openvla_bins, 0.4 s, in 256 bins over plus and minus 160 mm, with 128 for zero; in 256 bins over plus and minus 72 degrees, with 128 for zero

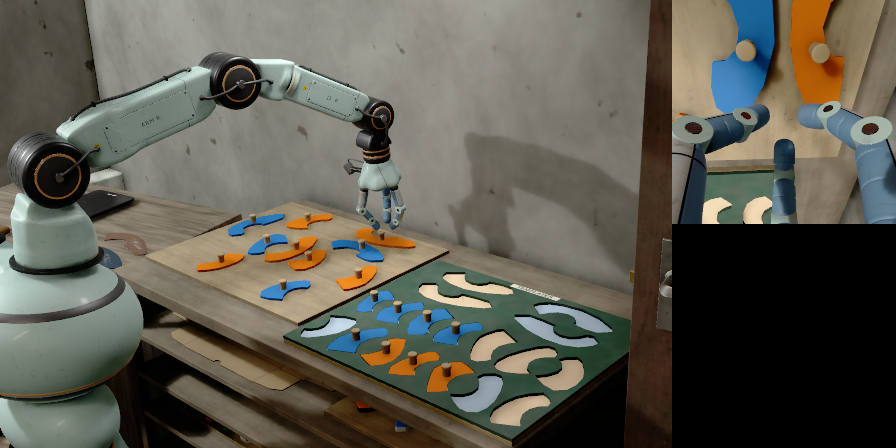R 110 -6 2052, 14 90 40, 95 -24 22, 26, tips 0 -21 147, 18 10 147, -18 11 147. Base. Camera 817, -6 -93 -36

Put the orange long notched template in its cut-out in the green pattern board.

121 120 170 126 112 120 47 128 128 128 128 128 128 128 128 128 128 128 128
